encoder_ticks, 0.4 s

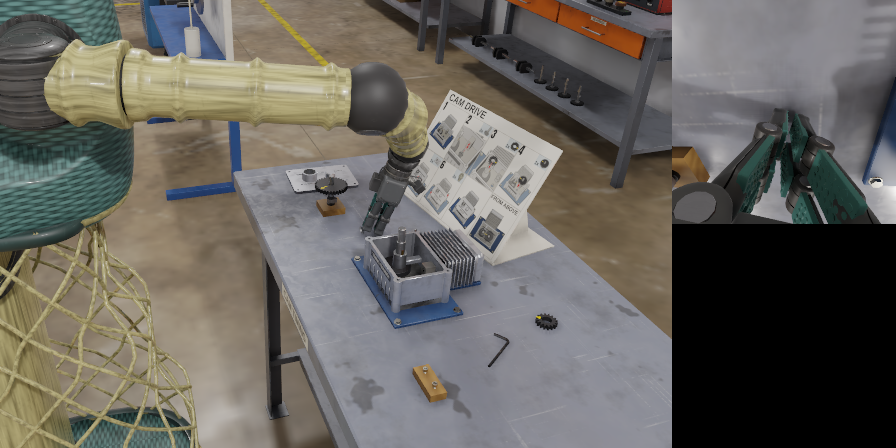R joints 89 15 58 80 -65 -62 -109, 726 49 894, -28 9 -95, -29 -96 0, 6. Torso joints 846. Base. Camera 260 -1306 1757, 22 83 -52, 97 -25 3
3063,2214,2705,2960,1305,1342,809,6,846,0,0,2048

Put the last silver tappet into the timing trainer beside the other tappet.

3055,2212,2709,2945,1319,1330,794,0,846,0,0,2048
